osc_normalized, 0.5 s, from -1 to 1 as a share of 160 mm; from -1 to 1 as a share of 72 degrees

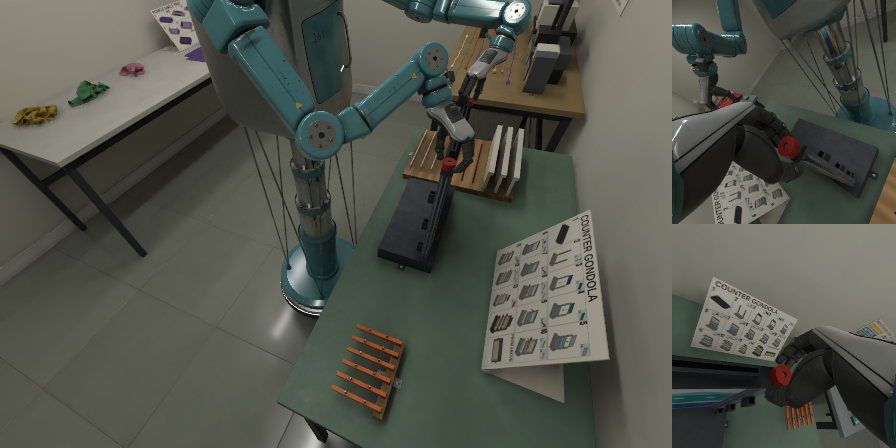R 478 -115 1143, 0 0 -100, 84 -54 0, 40, tips 15 20 124, 24 74 126, 7 76 125. L 480 216 1143, 0 0 -100, 42 91 0, 40, tips 15 -20 125, 24 -76 125, 6 -74 125. Base. Camera 501 -773 1600, -31 60 -74, 91 41 -5

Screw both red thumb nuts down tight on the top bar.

[0.014, -0.001, 0.091, -0.002, 0.003, 0.647, 0.18, 0.000, 0.000, 0.000, 0.000, 0.000, 0.000, 0.000, -0.017, -0.001, -0.003, -0.018, 0.088, 0.004, -0.003, 0.340, 0.19, 0.000, 0.000, 0.000, 0.000, 0.007, 0.007, 0.000, 0.024, 0.003, 0.000, 0.000, 0.000]
